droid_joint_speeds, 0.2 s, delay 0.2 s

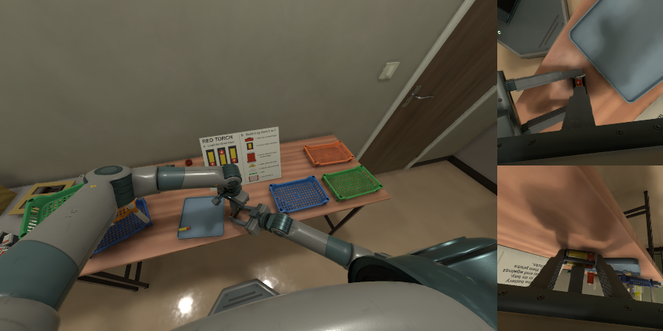R joints 1 32 -44 113 -164 34 -172, 489 -51 19, 60 58 -55, -70 72 0, 62. L joints 68 9 -103 93 -112 76 -136, 494 -48 45, -2 1 -100, 71 70 -1, 0. Torso joints 833. Base. Camera 131 -21 775, 64 -17 -75, -25 -97 0

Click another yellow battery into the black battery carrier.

[0.01, 0.00, -0.01, -0.02, 0.01, -0.01, 0.00, 0.59, -0.07, 0.00, 0.07, -0.05, -0.05, 0.04, -0.06, 1.00, 0.001, 0.000, 0.000, 0.00]
